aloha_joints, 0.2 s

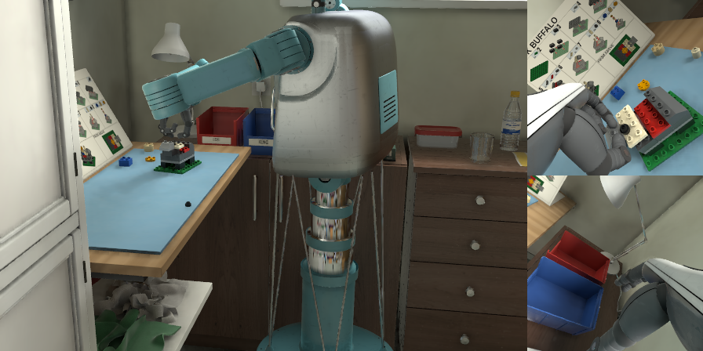R joints -9 59 65 131 82 -109 13, 300 -468 284, 0 0 -100, 100 0 0, 96, tips 15 -12 123, 21 106 124, 4 106 125. L joints 70 48 -81 133 34 -93 87, 425 167 105, 0 0 -100, -99 -11 0, 4, tips 18 -33 106, 18 -61 108, 6 -43 74. Torso joints 333. Base. Camera -590 1696 557, 41 -86 -29, -90 -43 0
[1.230, 0.833, -1.414, 2.327, 0.587, -1.624, 1.523, 0.04, 0.018, -0.033, 0.106, 0.018, -0.061, 0.108, 0.006, -0.043, 0.074, -0.160, 1.033, 1.142, 2.281, 1.423, -1.895, 0.220, 1.00, 0.015, -0.012, 0.123, 0.021, 0.106, 0.124, 0.004, 0.106, 0.125, 0.333, 0.000, 0.000, 0.000]

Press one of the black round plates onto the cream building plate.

[1.213, 0.816, -1.429, 2.313, 0.555, -1.630, 1.534, 0.03, 0.018, -0.034, 0.106, 0.018, -0.061, 0.108, 0.006, -0.043, 0.074, -0.160, 1.034, 1.141, 2.281, 1.422, -1.894, 0.221, 1.00, 0.015, -0.012, 0.123, 0.021, 0.106, 0.124, 0.004, 0.106, 0.125, 0.333, 0.000, 0.000, 0.000]
